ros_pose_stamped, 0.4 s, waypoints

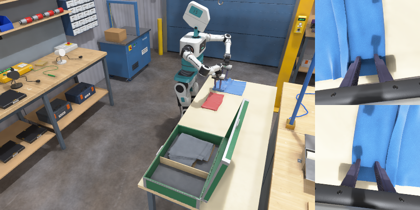R 366 -80 22, 0 18 -98, 100 0 0, 40. L 378 119 23, -1 -18 -98, -100 0 1, 38. Base. Camera 842 -2290 1319, -40 72 -57, 89 46 -4
right_pose: {position: {x: 0.3661, y: -0.0802, z: 0.0218}, orientation: {x: -0.705, y: -0.704, z: -0.063, w: 0.062}}
right_gripper: {position: 0.0397}
left_pose: {position: {x: 0.3784, y: 0.1185, z: 0.0228}, orientation: {x: 0.704, y: -0.705, z: 0.062, w: 0.066}}
left_gripper: {position: 0.0379}
base: {forward: 0.0000, left: 0.0000, turn_left: 0.000}

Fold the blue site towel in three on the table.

right_pose: {position: {x: 0.3845, y: -0.0802, z: 0.0220}, orientation: {x: -0.705, y: -0.704, z: -0.063, w: 0.062}}
left_pose: {position: {x: 0.3969, y: 0.1186, z: 0.0230}, orientation: {x: 0.703, y: -0.705, z: 0.062, w: 0.066}}
left_gripper: {position: 0.0409}
